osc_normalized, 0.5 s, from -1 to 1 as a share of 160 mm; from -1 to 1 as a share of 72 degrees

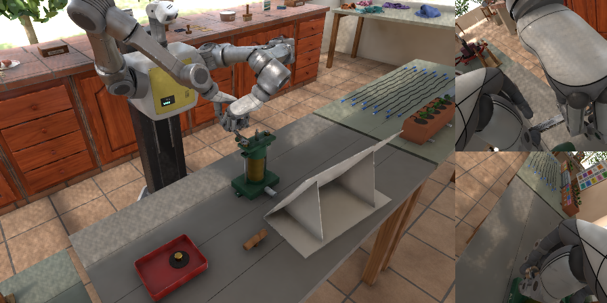R 514 -16 202, 17 -4 -99, 19 98 -1, 6, tips 17 39 135, 26 61 135, 6 62 135, -11 43 72. L 582 -44 221, -20 1 -98, 27 96 -4, 9, tips 17 -33 122, 18 -69 124, 7 -47 80, -11 -43 71. Base. Camera 1269 -652 765, -63 53 -57, 65 76 -3

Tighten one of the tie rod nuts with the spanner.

[0.003, -0.002, 0.000, -0.001, 0.004, -0.001, 1.00, 0.000, 0.000, 0.000, 0.000, 0.000, 0.000, 0.000, 0.000, 0.000, 0.000, 0.000, 0.000, 0.003, -0.004, 0.001, -0.002, 0.000, -0.001, 0.83, 0.000, 0.000, 0.000, 0.000, 0.000, 0.000, 0.000, 0.000, 0.000, 0.000, 0.000, 0.000, 0.000, 0.000, 0.000]
